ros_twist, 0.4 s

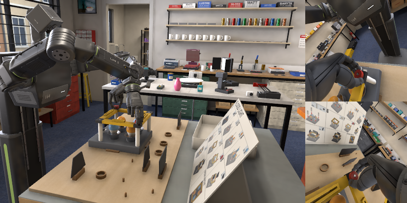R 593 -120 158, 0 0 -100, 49 -87 0, 20, tips 13 23 104, 20 55 105, 6 55 106, -8 35 47, -18 35 43. L 426 53 158, 0 0 -100, 68 74 0, 19, tips 13 -23 105, 21 -55 106, 5 -54 105, -9 -36 47, -18 -35 43. Base. Camera 859 -964 476, -23 94 -26, 97 25 3

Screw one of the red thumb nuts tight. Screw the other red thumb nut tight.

right_twist: {linear: {x: 0.000, y: 0.002, z: 0.014}, angular: {x: 0.00, y: 0.00, z: 1.68}}
right_gripper: {position: 0.026}
right_thumb: {thumb_x: 0.001, thumb_y: -0.017, thumb_z: 0.002}
right_index: {index_x: 0.001, index_y: 0.013, index_z: 0.001}
right_middle: {middle_x: 0.000, middle_y: 0.017, middle_z: 0.002}
right_ring: {ring_x: 0.000, ring_y: 0.000, ring_z: 0.003}
right_little: {little_x: 0.000, little_y: 0.000, little_z: 0.000}
left_twist: {linear: {x: -0.001, y: 0.002, z: 0.017}, angular: {x: 0.01, y: 0.00, z: 1.50}}
left_gripper: {position: 0.027}
left_thumb: {thumb_x: -0.001, thumb_y: 0.016, thumb_z: 0.001}
left_index: {index_x: -0.001, index_y: -0.018, index_z: 0.001}
left_middle: {middle_x: 0.000, middle_y: -0.016, middle_z: 0.002}
left_ring: {ring_x: 0.000, ring_y: 0.000, ring_z: 0.000}
left_little: {little_x: 0.000, little_y: 0.001, little_z: 0.003}
cmd_vel: {linear: {x: 0.000, y: 0.000}, angular: {z: 0.000}}
